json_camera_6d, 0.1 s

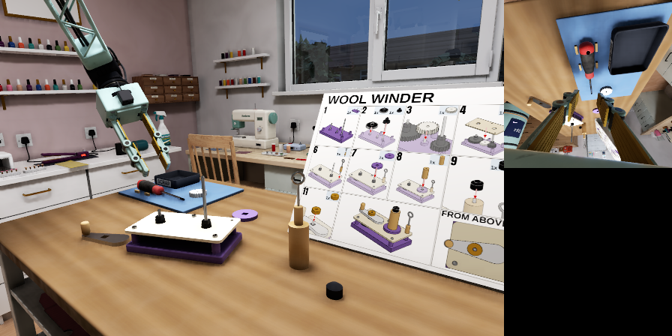R -264 -14 874, 52 82 -25, 77 -32 55, 48. Base. Camera 270, -4 -97 -22
{"arm": {"position": [-0.264, -0.014, 0.874], "rotation": [-0.373, 0.476, 0.796, 0.770, -0.319, 0.552], "gripper": 0.048}, "base": [0.000, 0.000, 0.000]}

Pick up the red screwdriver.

{"arm": {"position": [-0.290, -0.004, 0.909], "rotation": [-0.469, 0.573, 0.672, 0.681, -0.250, 0.688], "gripper": 0.048}, "base": [0.000, 0.000, 0.000]}
